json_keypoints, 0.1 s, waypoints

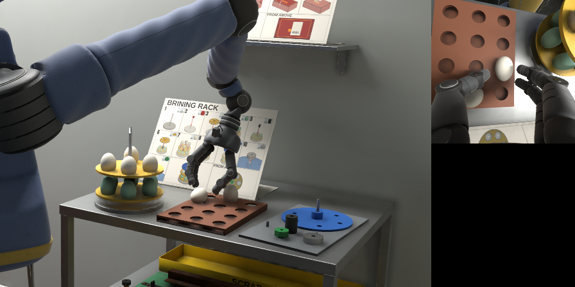R 729 106 871, -46 -7 -89, -44 89 15, 53, tips 0 -39 176, 15 37 178, -15 37 178. Base. Camera -305 -1405 1358, 56 80 -20, 82 -57 4
{"arm": {"points": [783.9, 114.9, 977.5, 744.9, 73.8, 865.6, 713.0, 138.6, 876.8], "thumb": [0.0, -38.6, 176.3], "index": [15.2, 37.1, 178.1], "middle": [-15.2, 36.9, 178.3]}, "base": [0.0, 0.0, 0.000]}

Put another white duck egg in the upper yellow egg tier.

{"arm": {"points": [771.1, 112.5, 957.3, 732.6, 72.7, 844.6, 700.8, 137.8, 856.4], "thumb": [0.0, -38.3, 176.3], "index": [15.2, 36.8, 178.1], "middle": [-15.2, 37.1, 178.3]}, "base": [-0.1, 0.7, -0.001]}
